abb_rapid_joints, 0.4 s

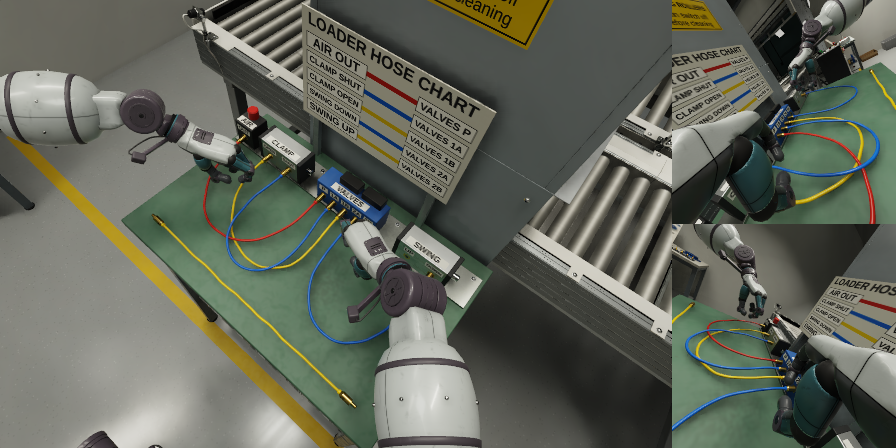R joints 93 50 -77 91 107 -36 -36, 808 -132 963, 16 29 -94, 47 82 33, 9, tips 24 37 133, 26 79 135, 8 54 93. L joints 99 59 -88 96 112 -31 -38, 774 207 949, 16 -26 -95, -53 79 -30, 8, tips 24 -38 133, 26 -79 135, 8 -54 93. Torso joints 470. Base. Camera 461 -324 1746, 42 29 -86, 65 -76 6
T_ROB_R: MoveAbsJ [93.5,50.3,-77.1,91.3,106.9,-36.3,-36.4], vmax, fine, tool0;
T_ROB_R: g_MoveTo 8.9;
T_ROB_R: Set_thumb [23.8,37.3,133.3];
T_ROB_R: Set_index [26.1,78.9,135.3];
T_ROB_R: Set_middle [8.2,54.1,92.8];
T_ROB_L: MoveAbsJ [99.3,59.3,-87.8,96.3,112.4,-31.3,-37.9], vmax, fine, tool0;
T_ROB_L: g_MoveTo 8.2;
T_ROB_L: Set_thumb [24.1,-38.1,133.3];
T_ROB_L: Set_index [26.1,-78.9,135.3];
T_ROB_L: Set_middle [8.5,-54.4,93.0];
Set_torso [470.0];
Set_base [0.0,0.0,0.0];

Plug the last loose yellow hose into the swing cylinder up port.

T_ROB_R: MoveAbsJ [98.9,59.5,-85.0,105.5,80.7,-32.9,2.8], vmax, fine, tool0;
T_ROB_R: g_MoveTo 9.0;
T_ROB_R: Set_thumb [23.9,37.4,133.3];
T_ROB_R: Set_index [25.4,79.4,135.1];
T_ROB_R: Set_middle [8.1,54.0,92.8];
T_ROB_L: MoveAbsJ [107.2,64.8,-97.3,107.0,85.1,-28.1,0.9], vmax, fine, tool0;
T_ROB_L: Set_thumb [24.2,-37.4,132.6];
T_ROB_L: Set_index [25.9,-79.1,135.2];
T_ROB_L: Set_middle [8.5,-54.4,93.2];
Set_base [0.0,0.1,0.0];
